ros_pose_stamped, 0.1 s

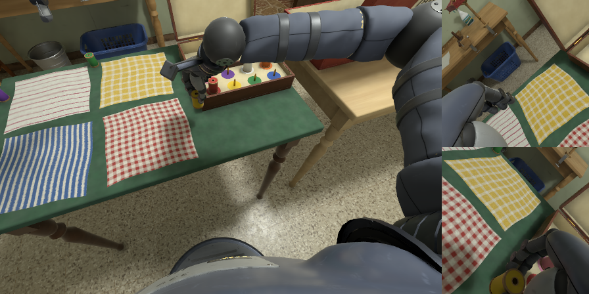R 535 -36 911, 0 0 -100, 93 38 0, 24, tips 15 28 124, 23 67 125, 6 66 125, -10 41 57, -22 41 51. L 558 178 1152, 0 0 -100, -100 0 0, 96, tips 15 12 123, 21 -106 124, 4 -106 125, -13 -107 122, -28 -104 102. Base. Head -12 58. Camera 118 -14 1304, 52 -11 -85, -21 -98 0
right_pose: {position: {x: 0.5349, y: -0.0357, z: 0.9110}, orientation: {x: 0.558, y: 0.830, z: 0.000, w: 0.002}}
right_gripper: {position: 0.0238}
right_thumb: {thumb_x: 0.0152, thumb_y: 0.0276, thumb_z: 0.1240}
right_index: {index_x: 0.0234, index_y: 0.0667, index_z: 0.1250}
right_middle: {middle_x: 0.0063, middle_y: 0.0662, middle_z: 0.1247}
right_ring: {ring_x: -0.0099, ring_y: 0.0414, ring_z: 0.0568}
right_little: {little_x: -0.0216, little_y: 0.0412, little_z: 0.0512}
left_pose: {position: {x: 0.5577, y: 0.1776, z: 1.1515}, orientation: {x: 0.707, y: -0.707, z: 0.000, w: 0.001}}
left_gripper: {position: 0.0960}
left_thumb: {thumb_x: 0.0151, thumb_y: 0.0120, thumb_z: 0.1231}
left_index: {index_x: 0.0211, index_y: -0.1056, index_z: 0.1242}
left_middle: {middle_x: 0.0040, middle_y: -0.1062, middle_z: 0.1253}
left_ring: {ring_x: -0.0125, ring_y: -0.1069, ring_z: 0.1215}
left_little: {little_x: -0.0281, little_y: -0.1044, little_z: 0.1022}
base: {forward: 0.0000, left: 0.0000, turn_left: 0.000}
head: {pan: -0.209, tilt: 1.012}

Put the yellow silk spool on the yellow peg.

right_pose: {position: {x: 0.5499, y: -0.0580, z: 0.9310}, orientation: {x: 0.569, y: 0.822, z: 0.000, w: 0.001}}
right_gripper: {position: 0.0089}
right_thumb: {thumb_x: 0.0162, thumb_y: 0.0396, thumb_z: 0.1208}
right_index: {index_x: 0.0225, index_y: 0.0605, index_z: 0.1233}
right_middle: {middle_x: 0.0062, middle_y: 0.0610, middle_z: 0.1227}
right_ring: {ring_x: -0.0100, ring_y: 0.0419, ring_z: 0.0563}
right_little: {little_x: -0.0216, little_y: 0.0421, little_z: 0.0504}
left_pose: {position: {x: 0.5578, y: 0.1771, z: 1.1516}, orientation: {x: 0.707, y: -0.707, z: 0.000, w: 0.000}}
head: {pan: -0.207, tilt: 1.011}
